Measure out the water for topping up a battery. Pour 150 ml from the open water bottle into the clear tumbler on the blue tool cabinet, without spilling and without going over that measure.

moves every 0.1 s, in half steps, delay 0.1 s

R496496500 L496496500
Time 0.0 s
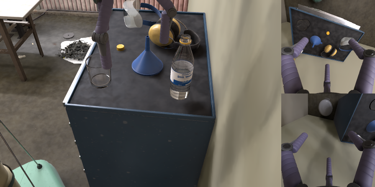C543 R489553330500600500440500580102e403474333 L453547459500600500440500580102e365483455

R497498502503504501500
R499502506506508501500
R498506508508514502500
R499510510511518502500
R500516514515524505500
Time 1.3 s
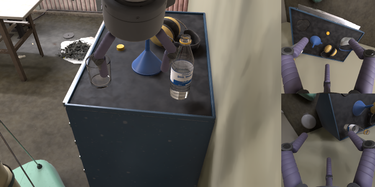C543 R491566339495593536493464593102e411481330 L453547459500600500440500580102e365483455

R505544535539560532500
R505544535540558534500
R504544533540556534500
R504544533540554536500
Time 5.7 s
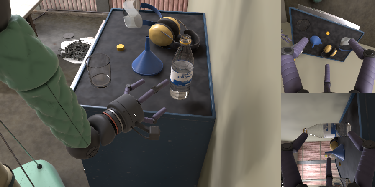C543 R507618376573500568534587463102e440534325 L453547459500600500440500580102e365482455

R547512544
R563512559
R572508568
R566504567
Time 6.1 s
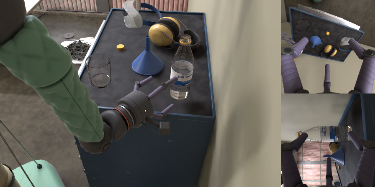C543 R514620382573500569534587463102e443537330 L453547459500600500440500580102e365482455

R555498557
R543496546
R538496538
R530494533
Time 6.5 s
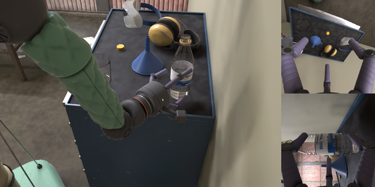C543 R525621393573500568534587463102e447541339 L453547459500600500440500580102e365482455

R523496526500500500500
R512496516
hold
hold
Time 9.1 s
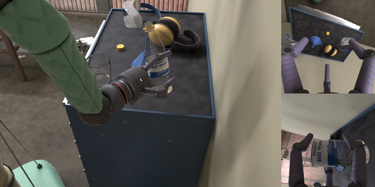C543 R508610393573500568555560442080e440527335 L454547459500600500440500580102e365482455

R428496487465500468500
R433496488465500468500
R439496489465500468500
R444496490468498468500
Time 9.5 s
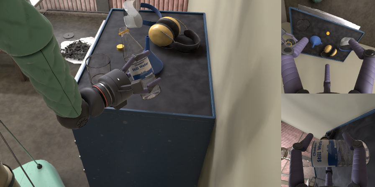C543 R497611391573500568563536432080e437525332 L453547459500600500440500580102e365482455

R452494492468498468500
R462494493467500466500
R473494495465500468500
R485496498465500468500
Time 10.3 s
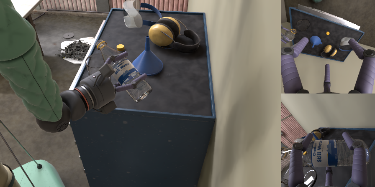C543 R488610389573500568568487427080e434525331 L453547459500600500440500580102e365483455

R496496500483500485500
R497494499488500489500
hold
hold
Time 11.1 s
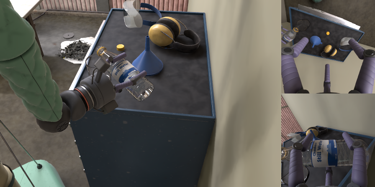C543 R489611389573500568565471430080e433525331 L453547459500600500440500580102e365482455

R496494500498500497500
R496494500494500494500
R497496502490500492500
R497500502488500489500
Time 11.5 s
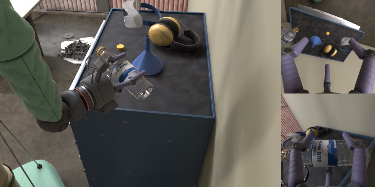C543 R488610389573500568565469430080e433525331 L453547459500600500440500580102e365482455

R497502502487500487500
R497502502487500487500
R497498502488500489500
R497492502489500490500
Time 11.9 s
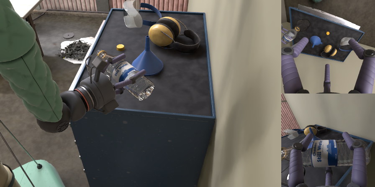C543 R488611389573500568563460433080e433526331 L453547459500600500440500580102e365482455

R497488502489500490500
R494486502492500491500
R494488502493500493500
R494488502494500494500
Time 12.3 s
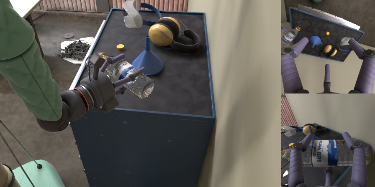C543 R488610389573500568560453436080e432525331 L453547459500600500440500580102e365482455

R497488502495500496500
R497488502495500496500
hold
R496490500497500495500
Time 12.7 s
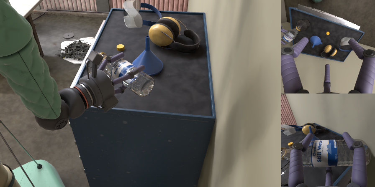C543 R488609390573500568559449437080e432524332 L453547459500600500440500580102e365482455

hold
R496492500498500497500
R497492502496500498500
R497490502496500498500
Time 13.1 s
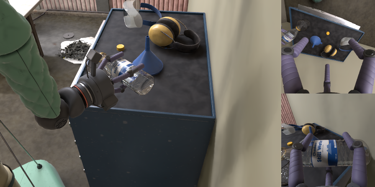C543 R488609390573500568558446438080e432523332 L453547459500600500440500580102e365483455

R497490502496500498500
R496492500498500497500
R496492500498500497500
R496492500498500497500
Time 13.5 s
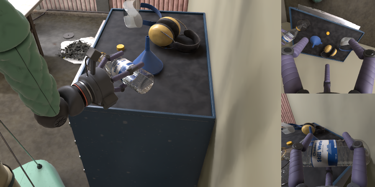C543 R488608390573500568557444439080e431522332 L453547459500600500440500580102e365482455

R497490502498500497500
R497492502496500498500
R497492502
hold
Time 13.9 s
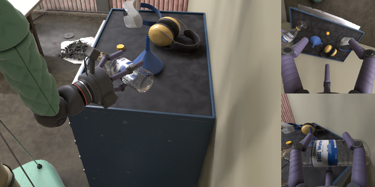C543 R488607390573500568556443440080e431522332 L453547459500600500440500580102e365483455

hold
hold
hold
hold
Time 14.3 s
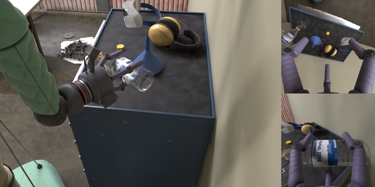C543 R488607390573500568556442441080e431521332 L453547459500600500440500580102e365483455

hold
hold
hold
hold
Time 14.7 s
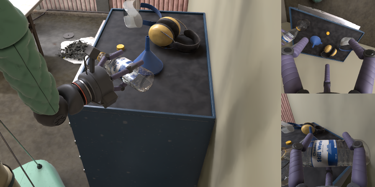C543 R488607390573500568556442440080e431521332 L453547459500600500440500580102e365483455

hold
hold
hold
hold
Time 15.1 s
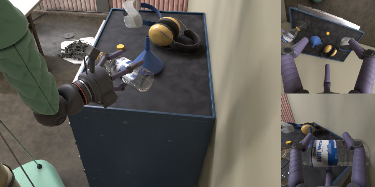C543 R488607390573500568556442440080e431521332 L453547459500600500440500580102e365483455

hold
hold
hold
hold
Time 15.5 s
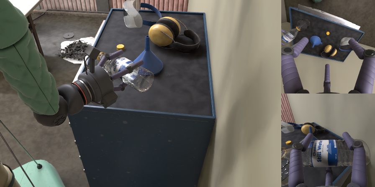C543 R488607390573500568556442440080e431521332 L453547459500600500440500580102e365483455

hold
hold
hold
hold
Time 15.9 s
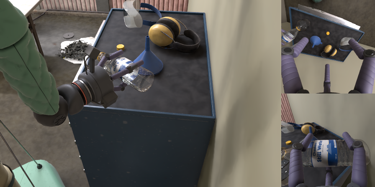C543 R488607390573500568556442440080e431521332 L453547459500600500440500580102e365483455

hold
hold
hold
hold
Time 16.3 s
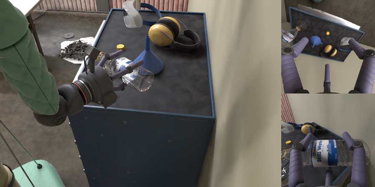C543 R488607390573500568556442440080e431521332 L453547459500600500440500580102e365483455

hold
hold
hold
hold
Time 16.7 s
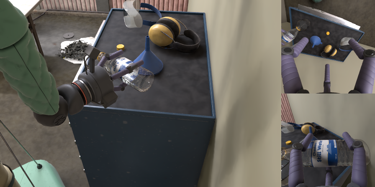C543 R488607390573500568556442440080e431521332 L453547459500600500440500580102e365483455

hold
hold
hold
hold
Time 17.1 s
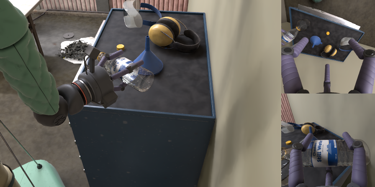C543 R488607390573500568556442440080e431521332 L453547459500600500440500580102e365483455

hold
hold
hold
hold
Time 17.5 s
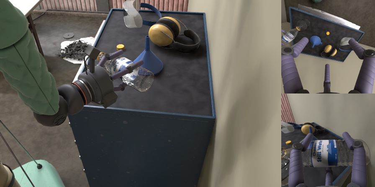C543 R488607390573500568556442440080e431521332 L453547459500600500440500580102e365483455

hold
hold
hold
hold
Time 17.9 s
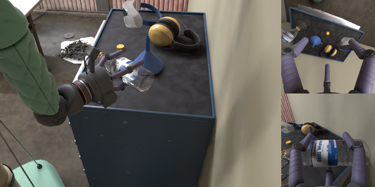C543 R488607390573500568556442440080e431521332 L453547459500600500440500580102e365483455

hold
hold
hold
hold
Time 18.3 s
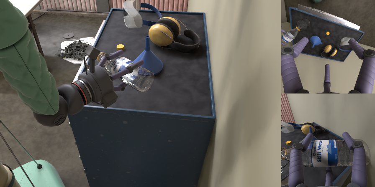C543 R488607390573500568556442440080e431521332 L453547459500600500440500580102e365483455

hold
R496496500505500504500
R496496500512500511500
R497496499521500518500
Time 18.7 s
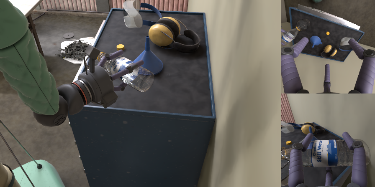C543 R488607390573500568556443440080e431521332 L453547459500600500440500580102e365483455

R497496499527500523500
R497496499532500527500
R497494499533500529500
R497494499531500530500
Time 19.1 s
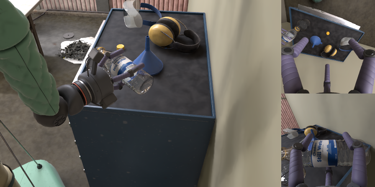C543 R488607390573500568562459433080e431522332 L453547459500600500440500580102e365483455

R497496502530500528500
R497496502528500525500
R497496502524500523500
R497496499519500519500
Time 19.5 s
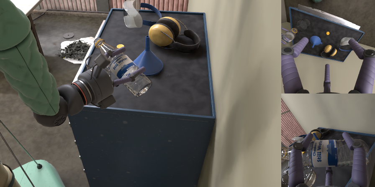C543 R488607390573500568567483428080e432522332 L453547459500600500440500580102e365483455

R497496499514500515500
hold
R497496499504500502500
hold
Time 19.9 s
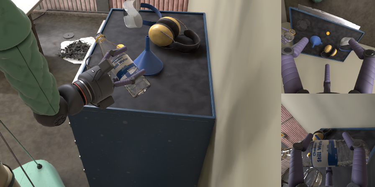C543 R488607390573500568568496427080e433521331 L453547459500600500440500580102e365483455

hold
hold
hold
hold
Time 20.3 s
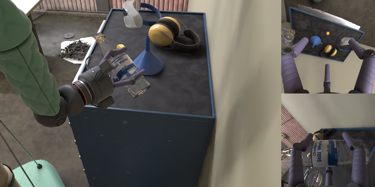C543 R488607390573500568568496427080e433522331 L453547459500600500440500580102e365483455

hold
hold
hold
hold
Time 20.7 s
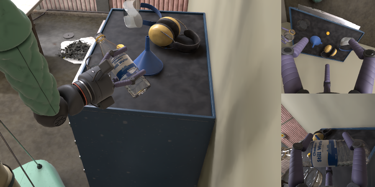C543 R488607390573500568568496427080e433522331 L453547459500600500440500580102e365483455

hold
hold
hold
R497494502504500502500
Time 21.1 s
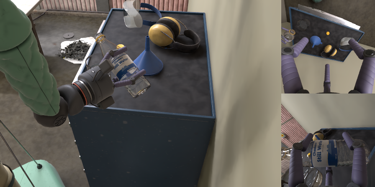C543 R488607390573500568568496427080e433522331 L453547459500600500440500580102e365483455

R497494502506500506500
R496496500512500511500
R497496499518500517500
R497496499524500523500
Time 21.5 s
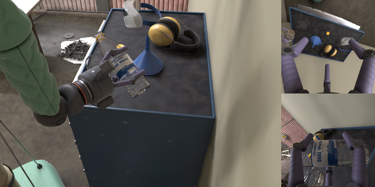C543 R488607390573500568568501427080e433521331 L453547459500600500440500580102e365483455

R500496500530500528500
R509496504534500531500
R520496506535500532500
R539496509535500532500
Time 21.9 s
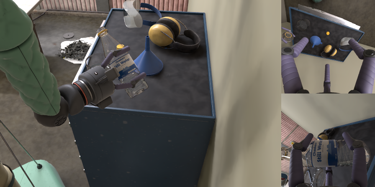C543 R488607390573500568566523429080e433521331 L453547459500600500440500580102e365483455

R553494509535500532500
R567496512535500532500
R578496515535500532500
R586496517535500532500
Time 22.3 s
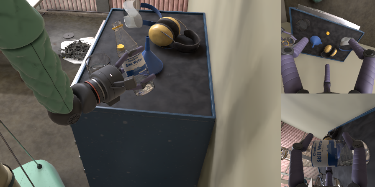C543 R497607392573500569560549437080e436522333 L453547459500600500440500580102e365482455

R591496516535500532500
R593496517535500532500
R593502517533502534500
R593518517531502530500
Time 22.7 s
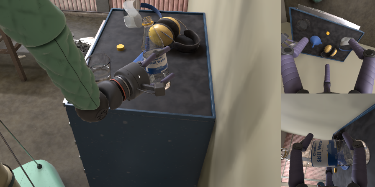C543 R512607394573499569549571450080e441525337 L453547459500600500440500580102e365482455

R588536515527502528500
R566552510519500519500
R539558506
R514548503
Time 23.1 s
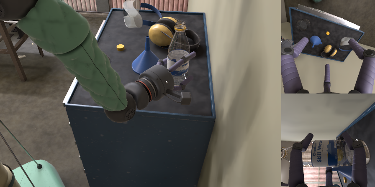C543 R527613397573500569536585462080e446534340 L454547459500600500440500580102e365482455

R500534500
R497520499
R496512500
R497506499
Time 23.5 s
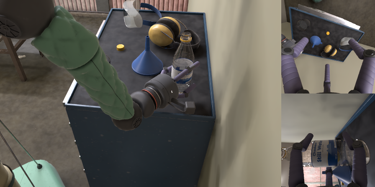C543 R530620397573500569534587464080e448541341 L453547459500600500440500580102e365482455

hold
hold
hold
R496496500500500500522
